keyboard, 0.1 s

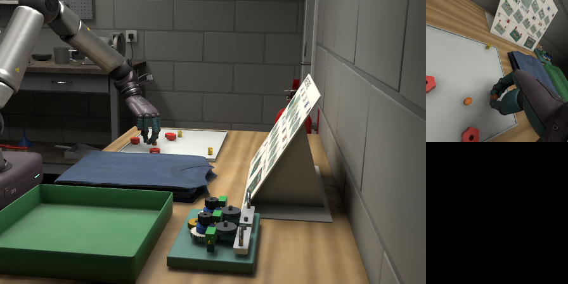R -191 370 1545, 0 100 0, 74 0 -67, 8, tips 15 34 125, 24 57 126, 7 57 125, -10 41 59, -21 41 54. Base. Camera 412, 0 24 97, 100 -2 0

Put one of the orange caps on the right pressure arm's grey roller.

> d7 r5 s23 x8 ring -1 1 -1
